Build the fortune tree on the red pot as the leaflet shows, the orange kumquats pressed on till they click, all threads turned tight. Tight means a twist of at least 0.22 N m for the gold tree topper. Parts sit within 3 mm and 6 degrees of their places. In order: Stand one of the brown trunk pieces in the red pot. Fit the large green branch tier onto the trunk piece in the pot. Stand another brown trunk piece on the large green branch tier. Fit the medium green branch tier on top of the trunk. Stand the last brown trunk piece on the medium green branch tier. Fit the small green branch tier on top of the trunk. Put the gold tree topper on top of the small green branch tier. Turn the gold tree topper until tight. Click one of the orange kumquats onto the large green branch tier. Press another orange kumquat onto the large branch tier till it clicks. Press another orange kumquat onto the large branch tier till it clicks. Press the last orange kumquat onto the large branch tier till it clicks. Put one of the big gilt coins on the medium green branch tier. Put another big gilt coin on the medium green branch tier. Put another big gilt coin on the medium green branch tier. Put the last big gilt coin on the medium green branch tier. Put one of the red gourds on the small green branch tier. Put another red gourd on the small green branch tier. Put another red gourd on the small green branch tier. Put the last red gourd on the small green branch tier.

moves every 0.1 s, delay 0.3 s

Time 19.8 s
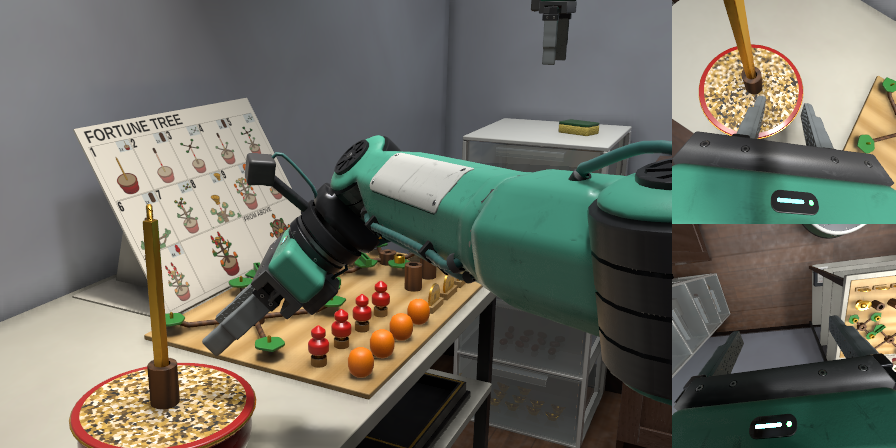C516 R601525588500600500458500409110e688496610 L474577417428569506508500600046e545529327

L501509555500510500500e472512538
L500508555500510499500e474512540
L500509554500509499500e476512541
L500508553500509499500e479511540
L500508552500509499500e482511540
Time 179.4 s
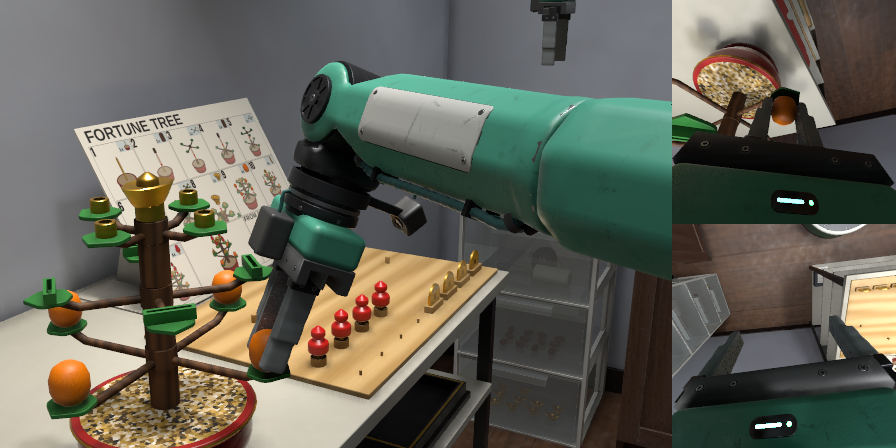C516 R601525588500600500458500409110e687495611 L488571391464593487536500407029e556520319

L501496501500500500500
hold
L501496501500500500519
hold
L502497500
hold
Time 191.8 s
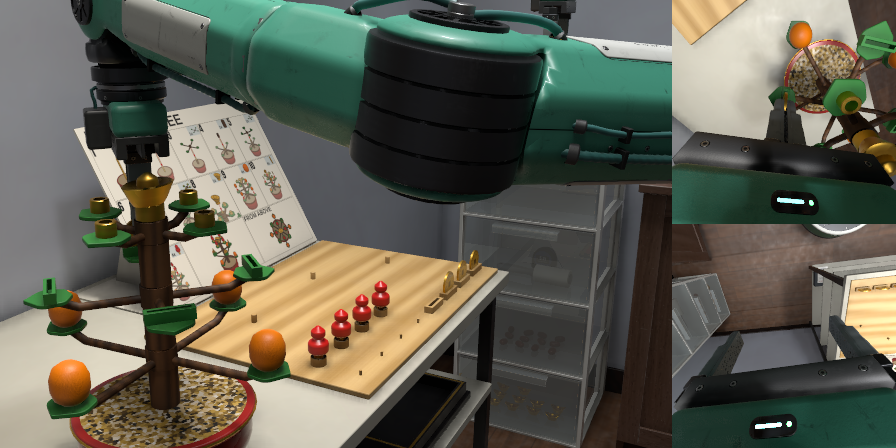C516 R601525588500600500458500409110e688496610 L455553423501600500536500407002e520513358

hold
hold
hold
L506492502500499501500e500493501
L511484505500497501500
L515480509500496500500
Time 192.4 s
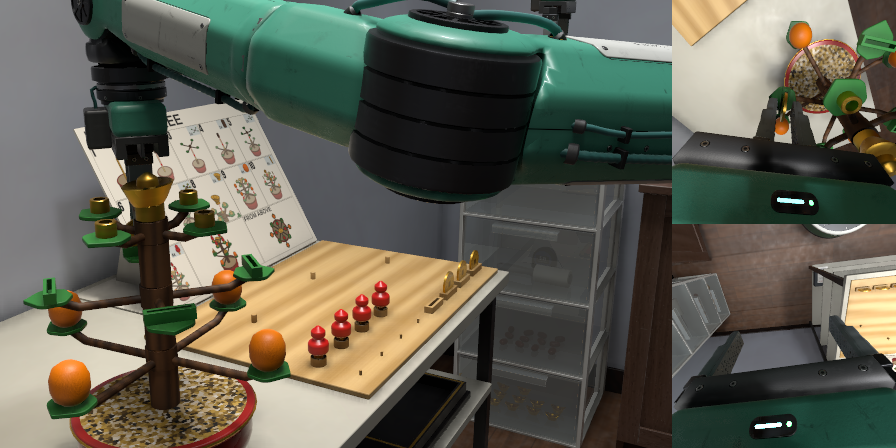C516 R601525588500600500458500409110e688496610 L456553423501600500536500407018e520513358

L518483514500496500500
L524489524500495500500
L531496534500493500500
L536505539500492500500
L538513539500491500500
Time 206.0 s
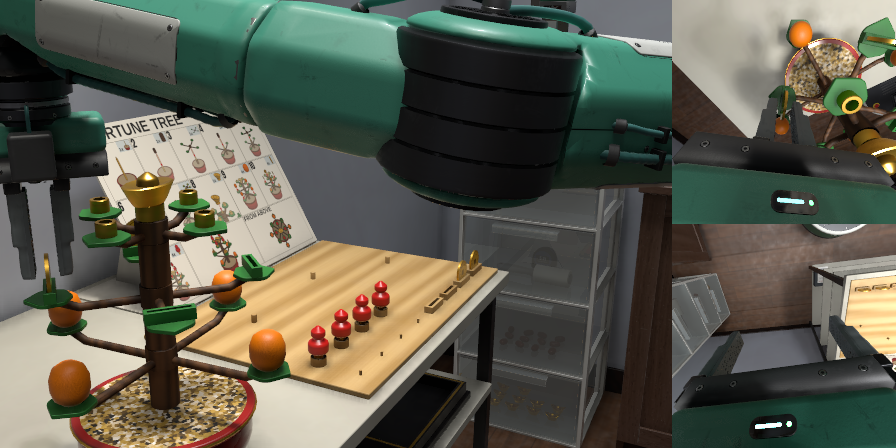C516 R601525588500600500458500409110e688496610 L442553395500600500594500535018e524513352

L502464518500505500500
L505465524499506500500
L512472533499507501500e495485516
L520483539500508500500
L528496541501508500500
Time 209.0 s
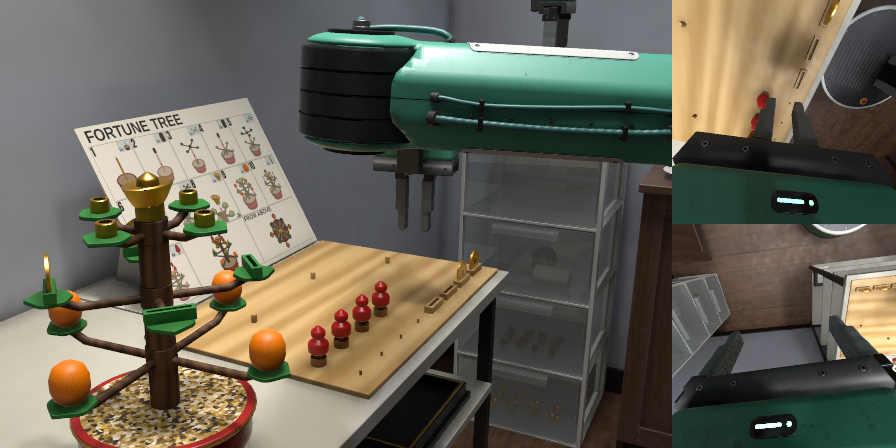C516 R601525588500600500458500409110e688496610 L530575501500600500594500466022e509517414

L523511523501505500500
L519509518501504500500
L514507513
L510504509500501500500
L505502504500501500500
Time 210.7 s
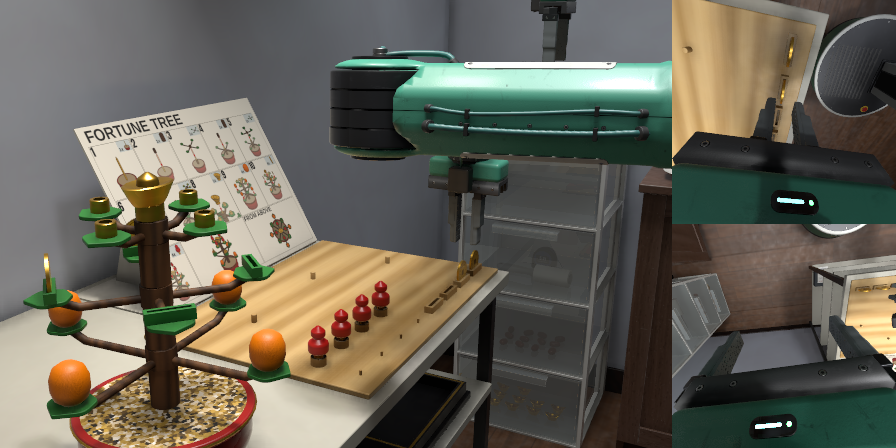C516 R601525588500600500458500409110e688496610 L553588524500600500588500452022e515524440

L498523498503500498500
L499520499502500498500
L500515500
L501511499501500500500
hold
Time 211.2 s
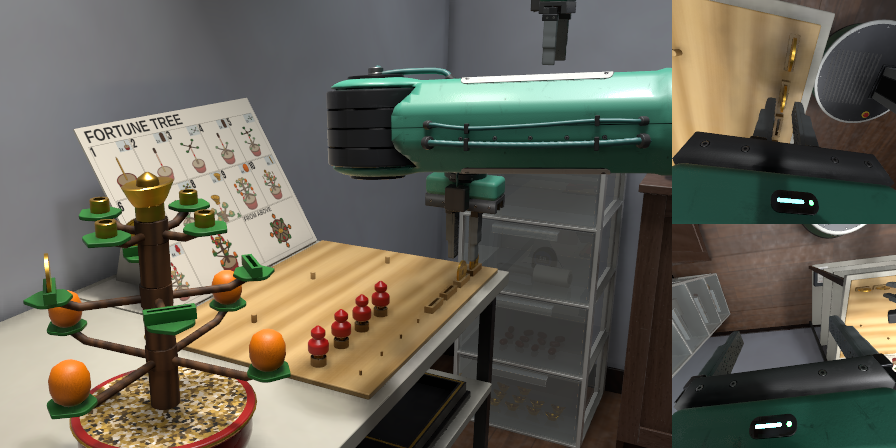C516 R601525588500600500458500409110e688496610 L552595524502600503588500452022e514529438

hold
L500499499
L500500499500500500478
hold
hold
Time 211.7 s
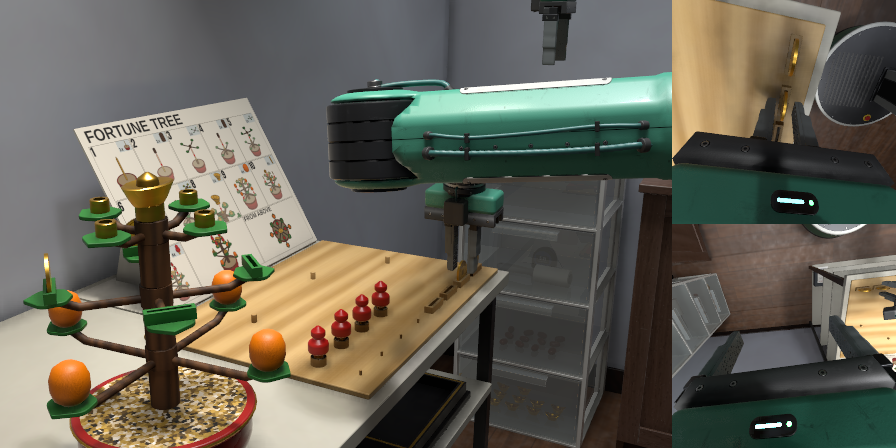C516 R601525588500600500458500409110e688496610 L552599524503600505588500452022e515532437

hold
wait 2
L501490499
L500481497
L496476491500499500500
L491475483500496500500
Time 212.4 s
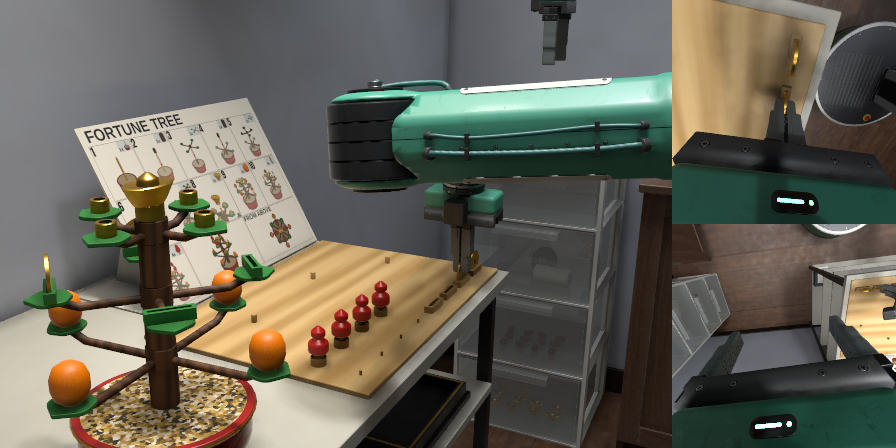C516 R601525588500600500458500409110e688496610 L552600525503600504588500452002e515532437

L483476471500493500500
L477479460499492500500
L474480454499491500500
L473481453499490500500
L473480453499489500500e496485449
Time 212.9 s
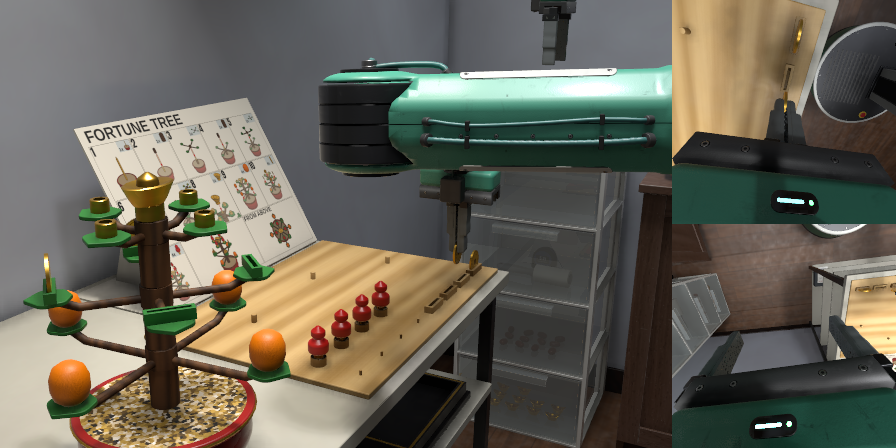C516 R601525588500600500458500409110e687496610 L548589518502600505590500457002e512526429

L474480453499490500500
L474480454499490501500
L473481454499490500500
L473480454499490500500
L473481453499490500500
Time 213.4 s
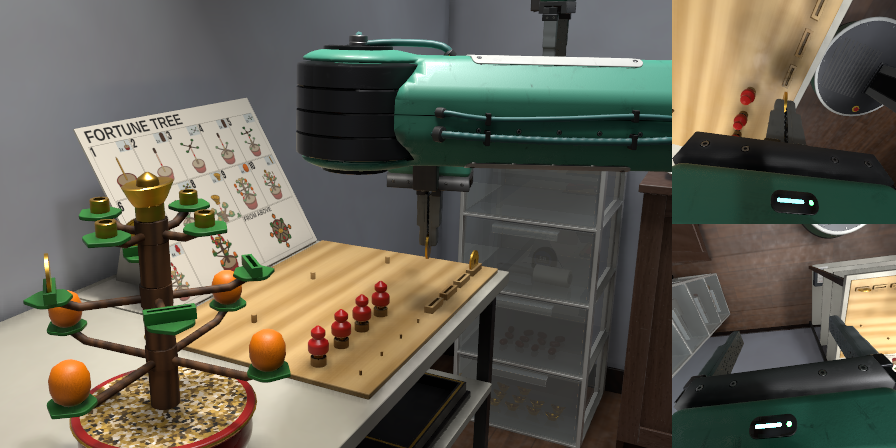C516 R601525588500600500458500409110e688496610 L534578494502600504597500474002e509519402

L473481453499490500500
L473481453499490500500e515491454
L474481454499490501500
L474481454499490500500
L473481454499490500500
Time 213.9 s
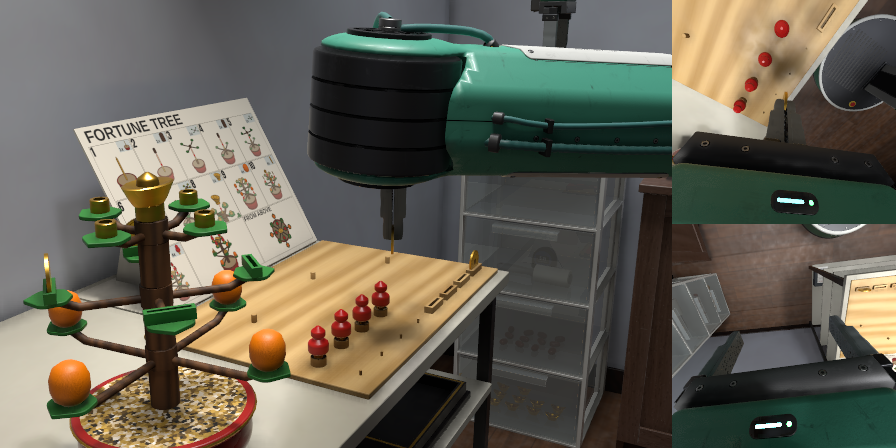C516 R601525588500600500458500409110e688496610 L519568469501600503600499492002e513516375

L473481453499490500500
L474481454499490500500
L474481454499490500500
L474482455499490500500e517496477
L474483456499490500500
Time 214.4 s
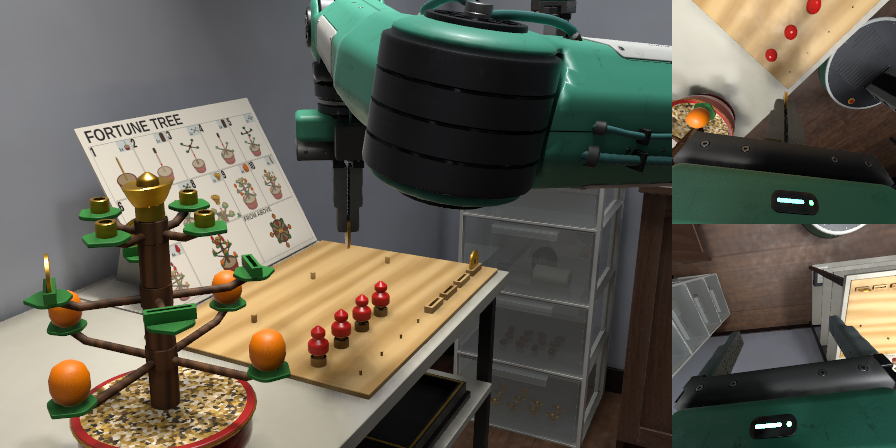C516 R601525588500600500458500409110e688496610 L505558445500600502599499511002e523513353

L476486460499491500500
L479490465499493501500
L482495471499494501500
L485497477499495500500
L489499483499496500500
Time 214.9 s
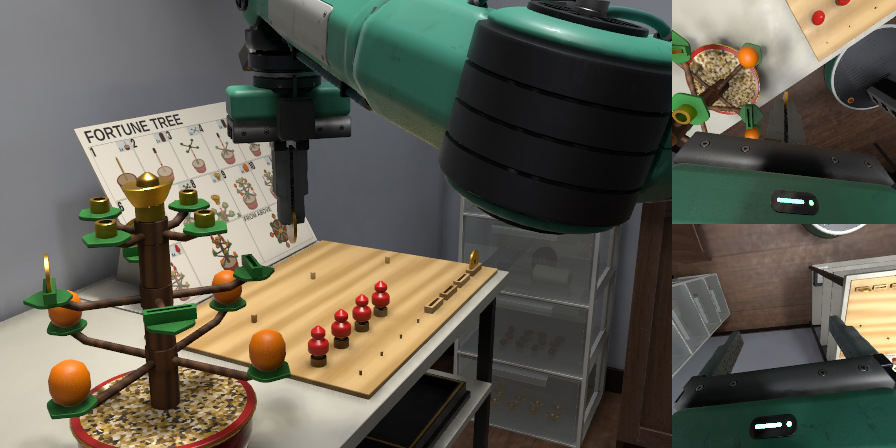C516 R601525588500600500458500409110e688496610 L491550422501600501596499528002e532513340

L493500488
L497500494500499500500
L500499498
hold
hold
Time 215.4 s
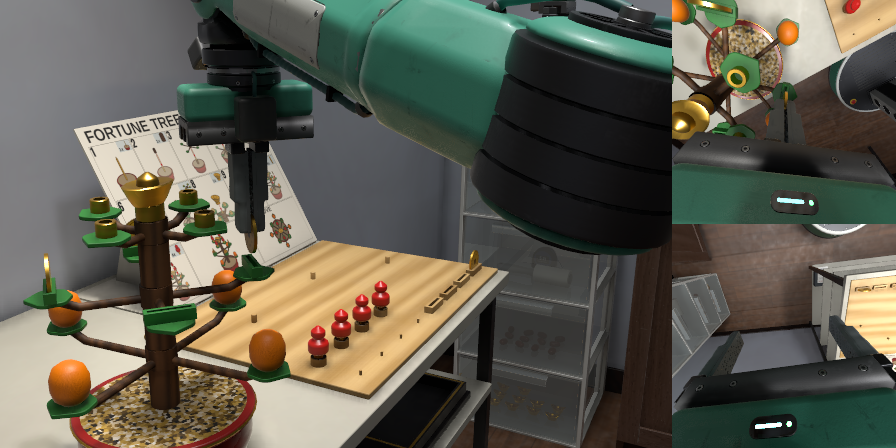C516 R601525588500600500458500409110e688496610 L483548411500600500593500536002e535514336

hold
hold
L501499501
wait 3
L503501500500501500500
L504503500
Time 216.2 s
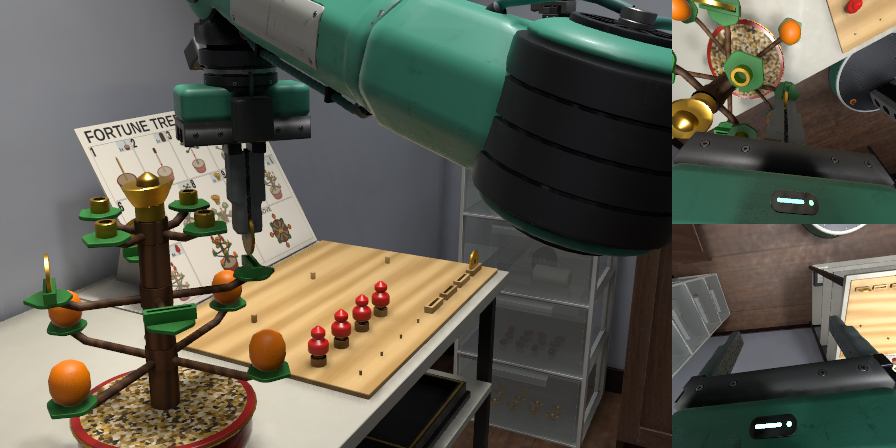C516 R601525588500600500458500409110e688496610 L483548410501600500593499537002e535514336

L503506500
L502506500
L501504500
hold
hold
hold
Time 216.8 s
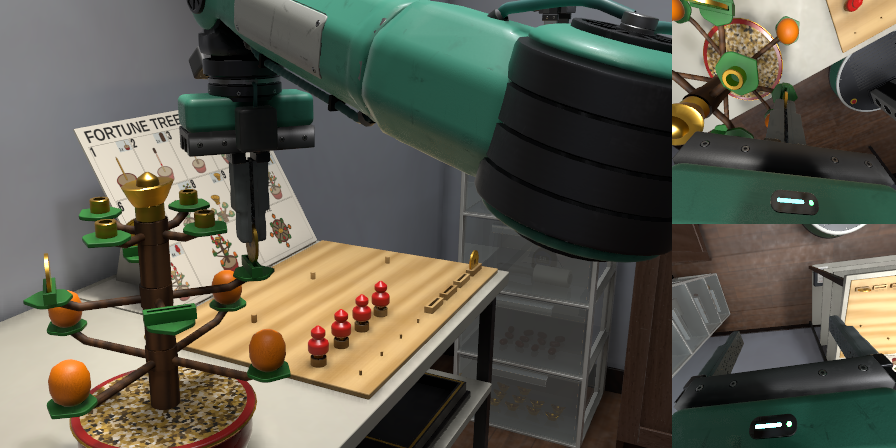C516 R601525588500600500458500409110e688496610 L484551410501600500593499536002e536515336

L501501500
L501504500
L501504499
L501503499
hold
hold
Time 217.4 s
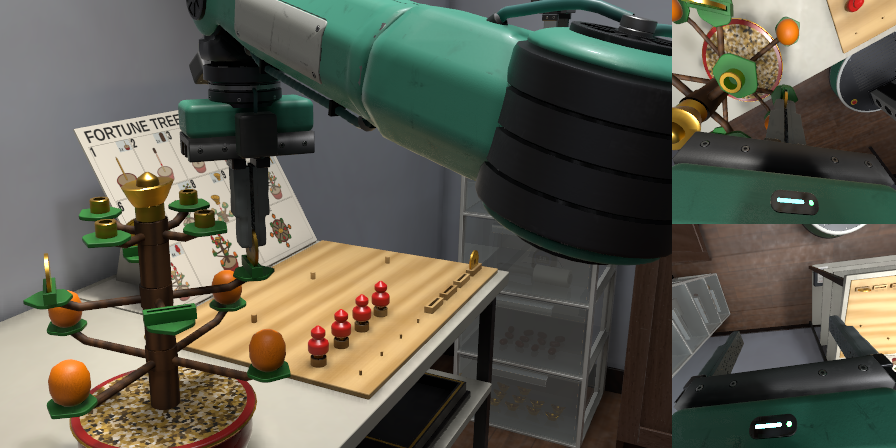C516 R601525588500600500458500409110e688496610 L484552411501600500593499536002e536515336

L501500500500500500516
hold
hold
L501499499
hold
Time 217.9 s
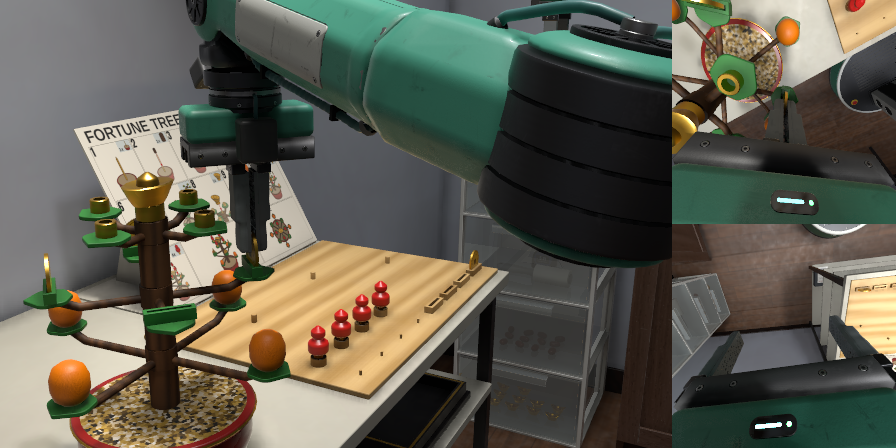C516 R601525588500600500458500409110e688496610 L484553411501600500593499536014e536515336

hold
hold
L500492505500502500500
L499485510500503500500
L500482515500503501500e489490514
L503483520500504501500e490489513
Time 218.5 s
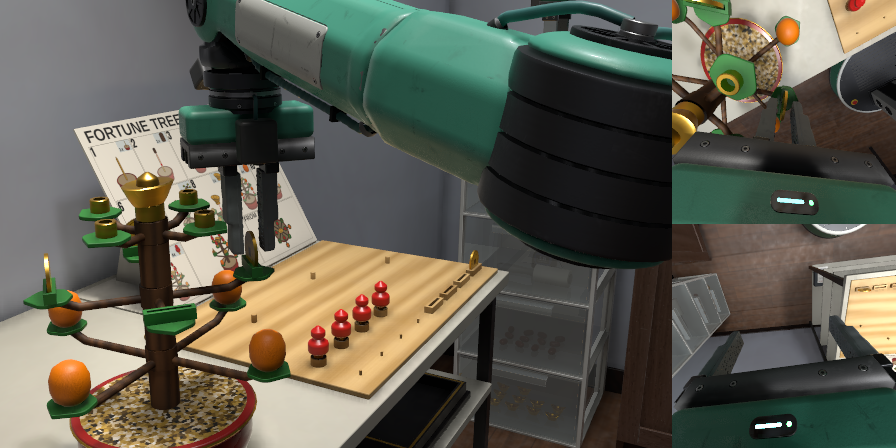C516 R601525588500600500458500409110e688496610 L484553411501600500593499536018e536515336

L511487529500506500500
L518494538500508500500
L525503544500509500500
L529510546500509500500
L531514546500509500500
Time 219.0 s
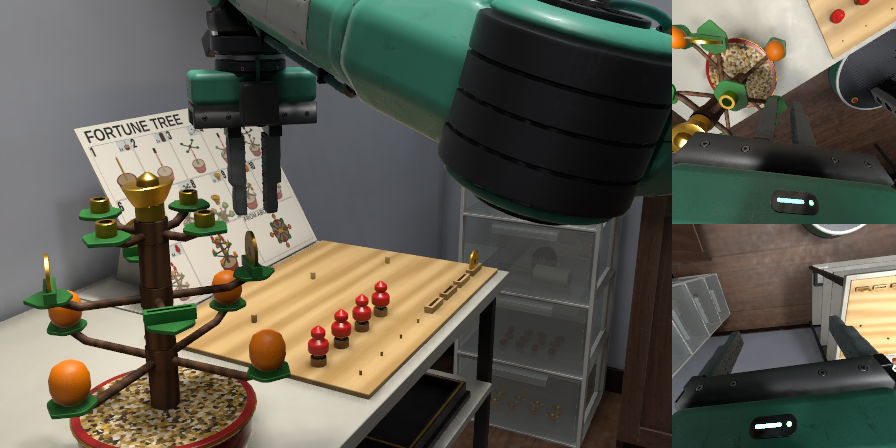C516 R601525588500600500458500409110e688496610 L484546418500600500595500530018e531511342

L531516545501509500500e483499529
L531517545501509500500e483498532
L530517544501509500500e483500535
L530517544501509500500e483502538
L531517545500509499500e483503541
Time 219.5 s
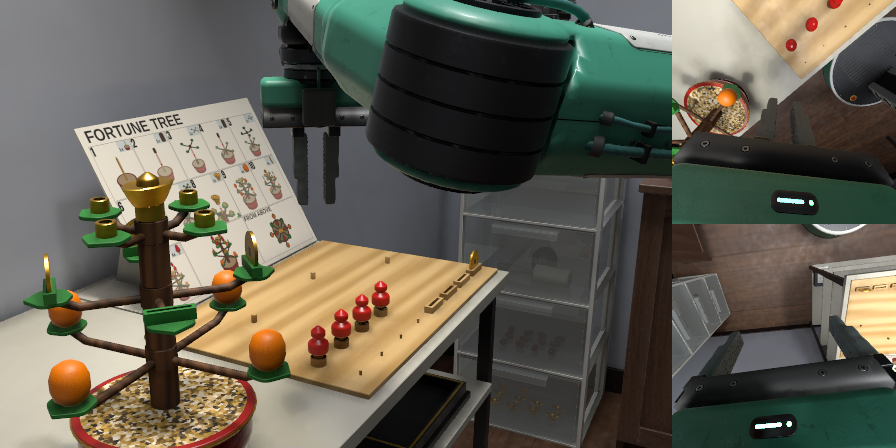C516 R601525588500600500458500409110e688496610 L499551444500600500599500512018e522510356

L531516545500508500500e484504545
L530517544501508500504e487504546
L530517544501509500500
L530517544501509500500
L530517544501509500500
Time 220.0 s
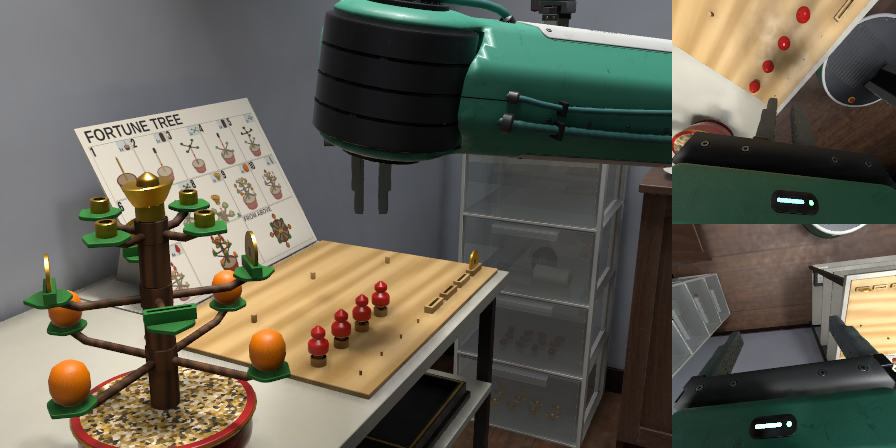C516 R601525588500600500458500409110e688496610 L515560469500600499600500496018e513511376

L530517544500509500500
L531517544500509500500
L530517544501509500500
L530517543501509500500
L530517543501508500500e508509551
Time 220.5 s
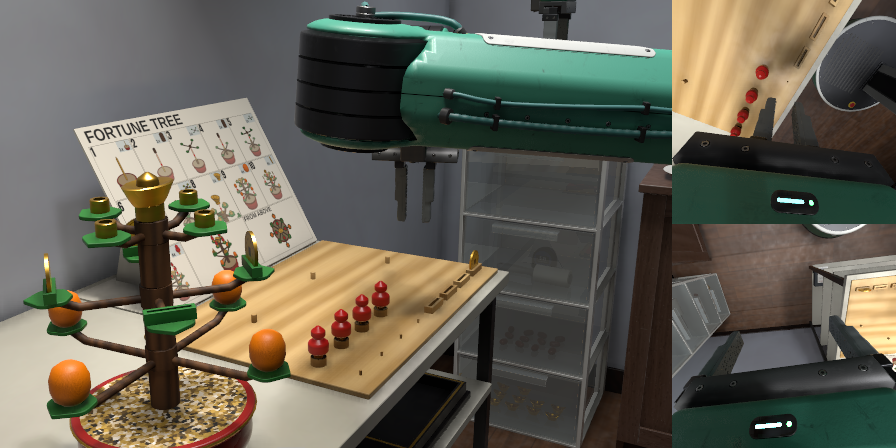C516 R601525588500600500458500409110e688496610 L531570493500600500598500480022e509514403

L529517543501508500500e511507550
L528516542501508500500
L526515538500508500500
L523513533500507500500
L519511526501506500500
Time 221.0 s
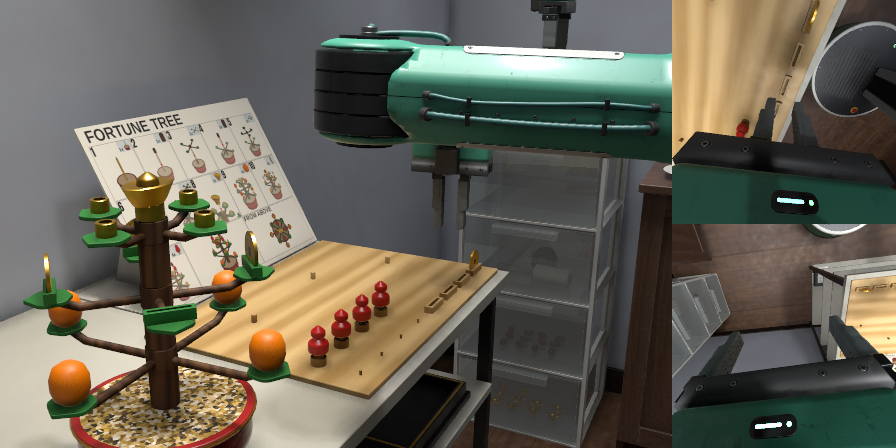C516 R601525588500600500458500409110e688496610 L546580517500600500594500465022e512519431

L515508521501504500500
L511506515501503500500
L508504511501502500500
L504501505
hold
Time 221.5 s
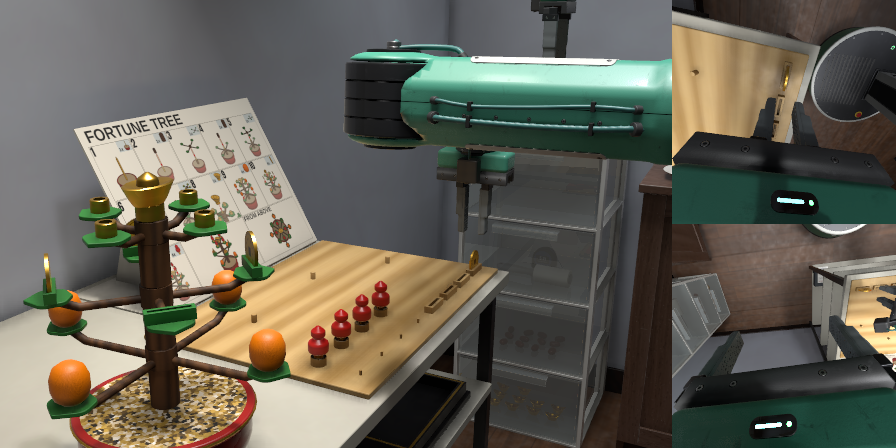C516 R601525588500600500458500409110e687496610 L558587534500600499589500454022e520523450

hold
hold
L501499499
L501499498
hold
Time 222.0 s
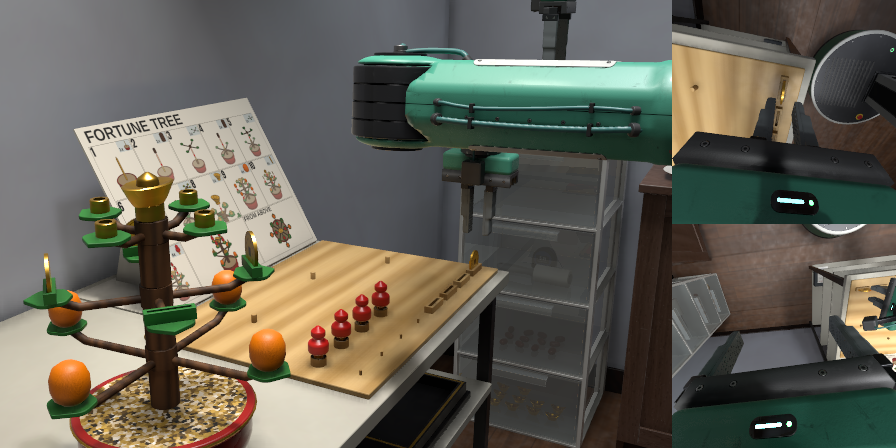C516 R601525588500600500458500409110e687496610 L560588537500600500588500452022e521524453

hold
hold
L499509499502501499500
L498519499503501498500
L498522499503500498500
L499520499502500499500
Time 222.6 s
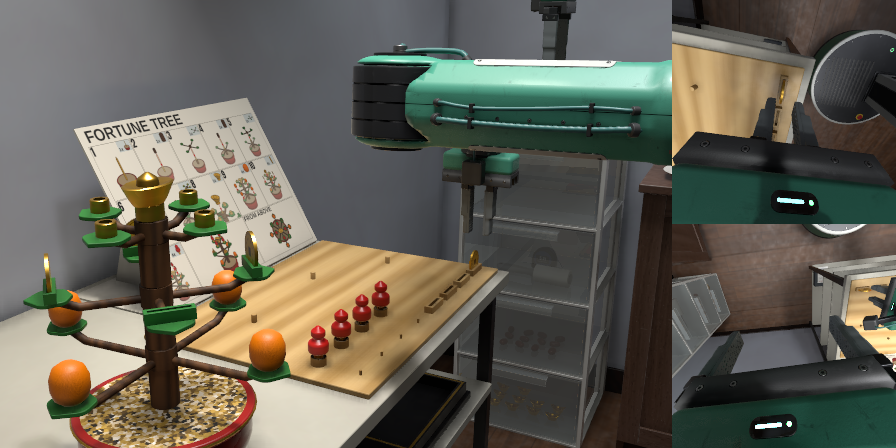C516 R601525588500600500458500409110e687496610 L560588537500600501588500452022e521524453

L501515499
L501511499
L500505499
hold
hold
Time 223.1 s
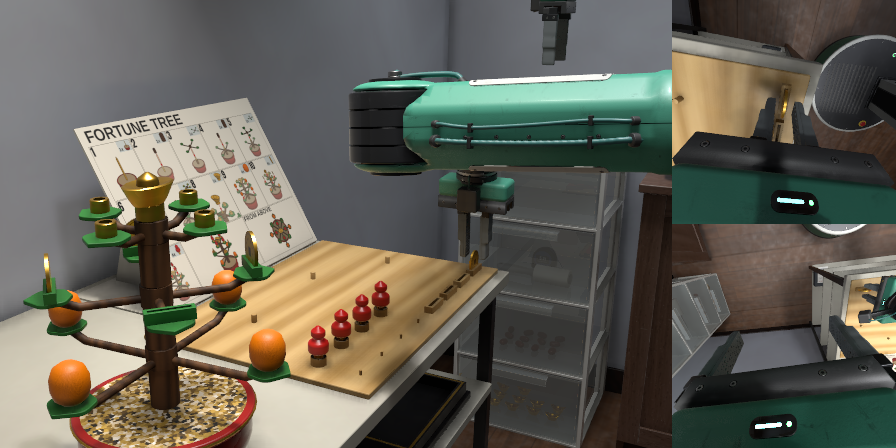C516 R601525588500600500458500409110e687496610 L559599537503600504588500452022e520531451

L501499499500500500478
hold
hold
hold
hold
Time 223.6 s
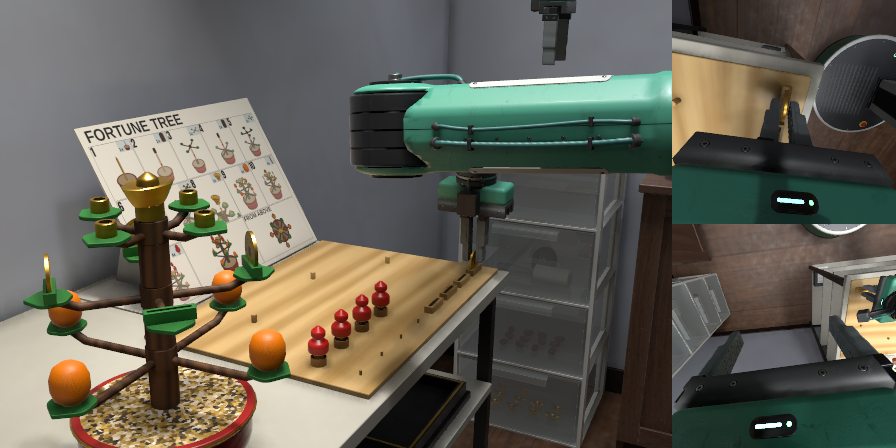C516 R601525588500600500458500409110e687496610 L559600537503600504588500452003e520531451

hold
L500490499
L500481497
L497476490501497500500
L493476481500492500500
L486478468500487500500
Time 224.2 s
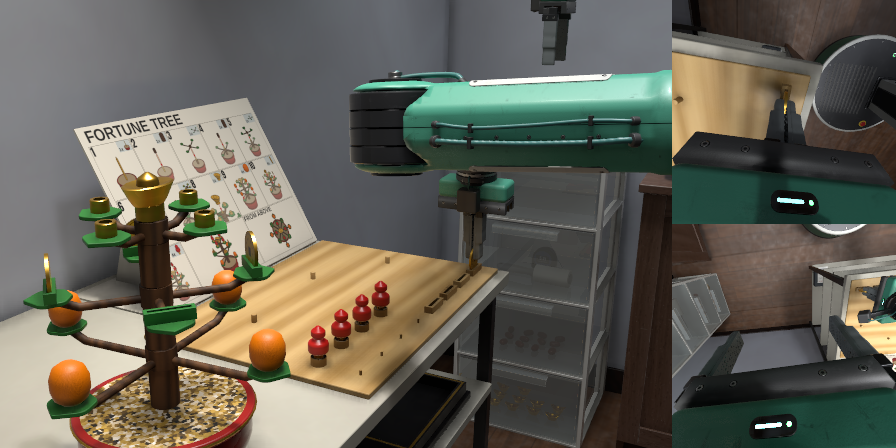C516 R601525588500600500458500409110e687496610 L559597537503600504588499452002e520531451

L481480457500483500500
L479483452499481500500
L479484452499480500500
L480485452499480500500
L480485451499481500500
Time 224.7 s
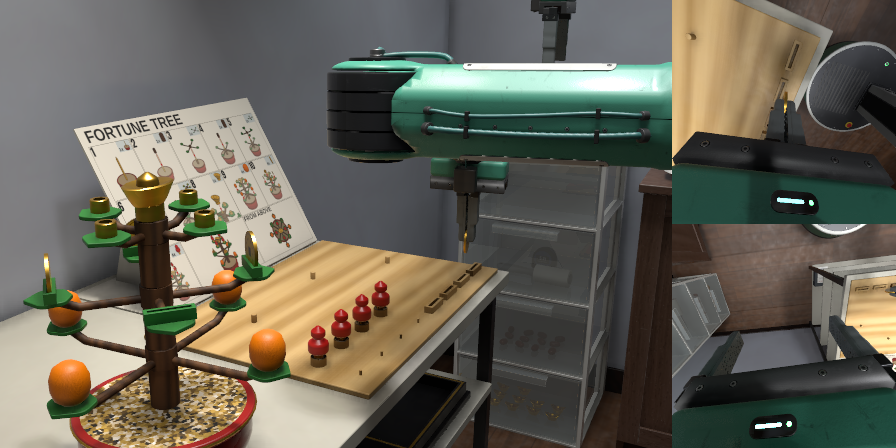C516 R601525588500600500458500409110e687496610 L552586522502600505596500471002e514524438

L479485451499481500500
L479485452499480500500e497490449
L479485452499480500500e500489448
L479485452499481500500e503491447
L480486452499481500500e506493447
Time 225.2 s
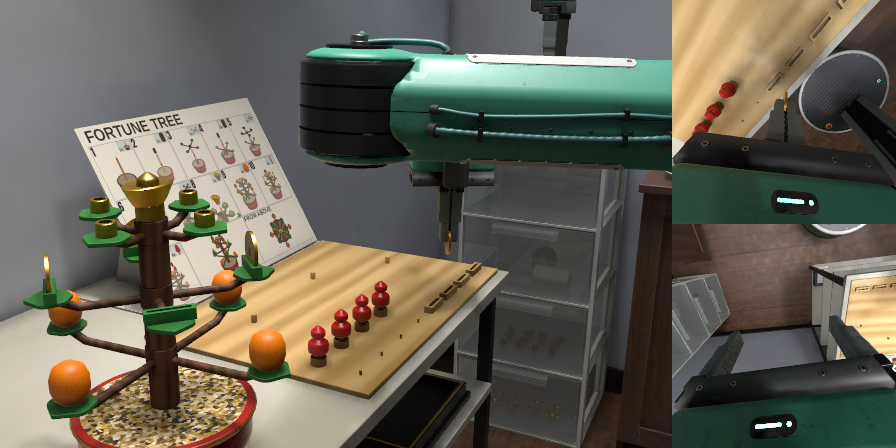C516 R601525588500600500458500409110e688496610 L541578497500600504600500507002e509520411

L480485452499481500500
L480485452499480500500
L479486452499480500500
L479486452499481499500
L479486452499481499500
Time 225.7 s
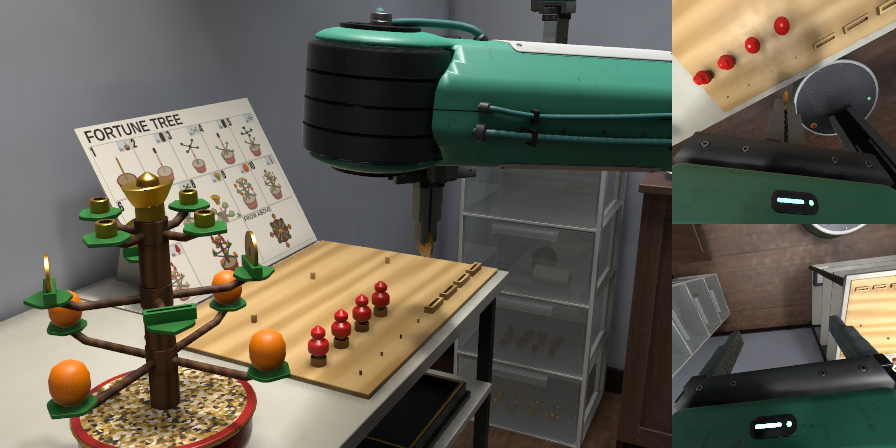C516 R601525588500600500458500409110e688496610 L530571472499600503591500542002e511515382

L479486452499481500500e523495453
L480486452500481500500
L479485452500480500500
L479485452499480500500
L480485453499481500500
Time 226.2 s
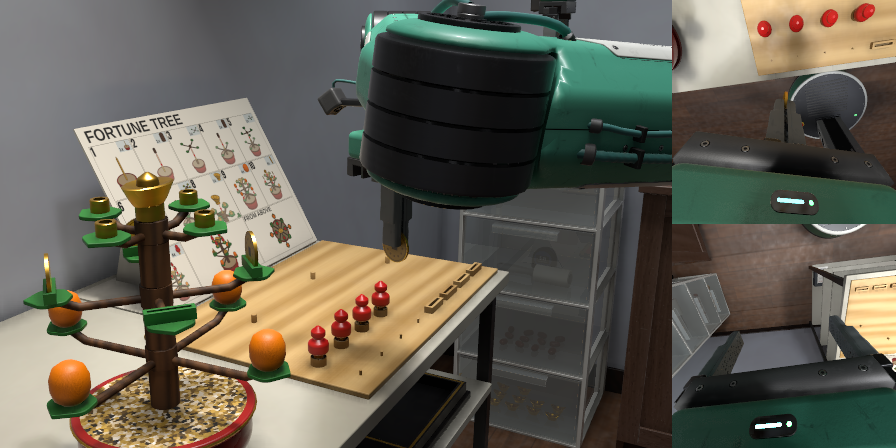C516 R601525588500600500458500409110e688496610 L519564447499600502570499571002e521513356

L480485453499481500500
L480485452499481500500
L480485452499480500500
L480486453499480500500
L479486454500481500500
